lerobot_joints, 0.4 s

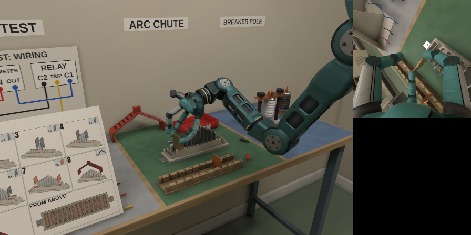R joints 10 20 103 74 -85 125, 542 121 972, 24 59 -77, -30 -71 -63, 51, tips 0 -29 150, 32 18 152, -30 17 152. Torso joints 666. Base. Camera 41 744 1361, 57 -73 -38, -79 -62 -1
{"j1.pos": 9.6, "j2.pos": 20.5, "j3.pos": 102.5, "j4.pos": 73.8, "j5.pos": -85.1, "j6.pos": 125.4, "grip.pos": 34, "thumb_x.pos": 0.0, "thumb_y.pos": -29.1, "thumb_z.pos": 150.3, "index_x.pos": 32.0, "index_y.pos": 18.5, "index_z.pos": 151.8, "middle_x.pos": -30.1, "middle_y.pos": 17.4, "middle_z.pos": 151.6, "t1.pos": 666.2, "forward.pos": 0.0, "left.pos": 0.0, "turn_left.pos": 0.0}

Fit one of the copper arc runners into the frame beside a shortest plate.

{"j1.pos": 12.0, "j2.pos": 23.8, "j3.pos": 95.5, "j4.pos": 75.2, "j5.pos": -86.1, "j6.pos": 121.1, "grip.pos": 24, "thumb_x.pos": 0.0, "thumb_y.pos": -28.9, "thumb_z.pos": 150.2, "index_x.pos": 23.3, "index_y.pos": 13.7, "index_z.pos": 149.6, "middle_x.pos": -22.0, "middle_y.pos": 12.9, "middle_z.pos": 149.3, "t1.pos": 666.2, "forward.pos": 0.0, "left.pos": 0.0, "turn_left.pos": 0.0}
